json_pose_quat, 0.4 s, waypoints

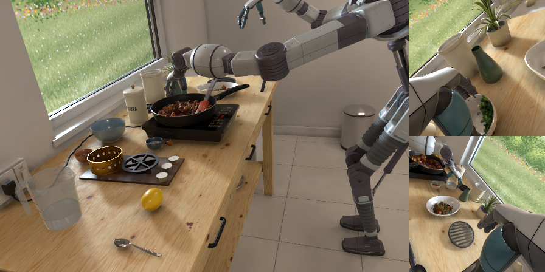R 681 -366 1214, 0 -1 -100, 82 58 -1, 119, tips 21 -14 152, 30 130 154, 6 130 155. L 975 203 941, 0 0 -100, -86 50 0, 89, tips 21 -3 153, 30 -112 155, 6 -114 155. Base. Camera 302 1655 1461, 32 -84 -43, -95 -31 -10
{"right": {"position": [0.681, -0.366, 1.214], "rotation": [0.000, -0.461, -0.887, 0.003], "gripper": 0.119, "thumb": [0.021, -0.014, 0.152], "index": [0.030, 0.130, 0.154], "middle": [0.006, 0.130, 0.155]}, "left": {"position": [0.975, 0.203, 0.941], "rotation": [0.001, 0.499, -0.867, 0.000], "gripper": 0.089, "thumb": [0.021, -0.003, 0.153], "index": [0.030, -0.112, 0.155], "middle": [0.006, -0.114, 0.155]}, "base": [0.000, 0.000, 0.000]}

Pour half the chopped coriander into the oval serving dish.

{"left": {"position": [0.975, 0.203, 0.928], "rotation": [0.002, 0.498, -0.867, -0.001], "gripper": 0.074, "thumb": [0.021, -0.019, 0.154], "index": [0.029, -0.101, 0.155], "middle": [0.006, -0.107, 0.154]}}
